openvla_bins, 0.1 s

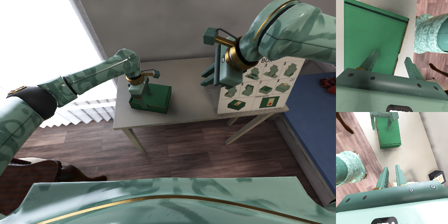R 120 -107 410, -32 14 94, 12 -97 19, 20. L -104 -60 619, 19 58 79, -17 82 -55, 74. Base. Camera 584, 0 -50 -87

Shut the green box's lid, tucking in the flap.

128 128 128 128 128 128 46 128 124 122 130 128 128 165 128 128 128
